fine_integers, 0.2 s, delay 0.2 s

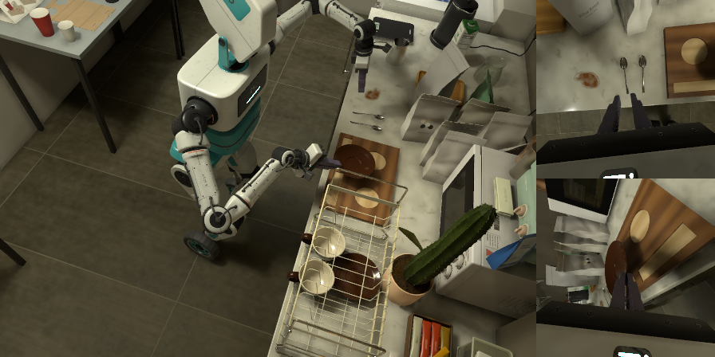R 495 17 84, 59 63 -50, -34 -37 -86, 4. L 443 394 147, 20 5 -98, 23 -97 0, 24. Base. Camera 608 -906 1238, -22 53 -82, 89 46 6
49452,1687,8398,-19840,7827,-4548,363,44283,39406,14726,-30805,-3548,-3230,2397,0,0,0

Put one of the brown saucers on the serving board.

54082,10313,6909,-19340,9424,-5386,0,44272,39418,14739,-30823,-3548,-3232,2397,9,-5,-3
